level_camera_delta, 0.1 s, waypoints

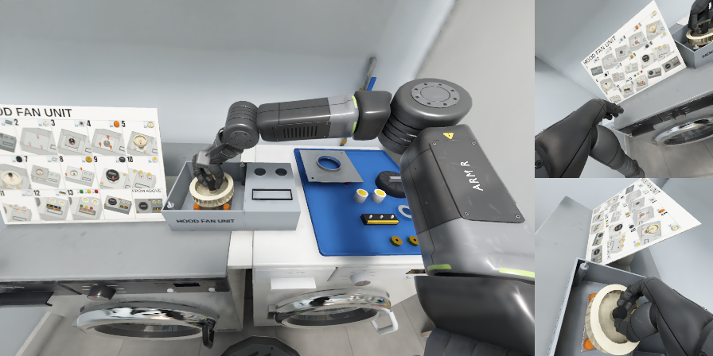R -140 357 365, 0 100 0, -89 0 45, 19, tips 14 30 124, 24 64 126, 6 64 125, -9 41 57, -21 41 52. L -488 242 25, 0 100 0, 25 0 -97, 96, tips 15 12 123, 21 -106 124, 4 -106 125, -13 -107 122, -28 -104 102. Base. Head -20 35. Camera 445, 3 67 74, 100 -5 0

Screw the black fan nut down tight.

R500500499500546500486t501509498i499495498m501496499r500500500l500500500 L501500500501499500500 B500500500 E503500
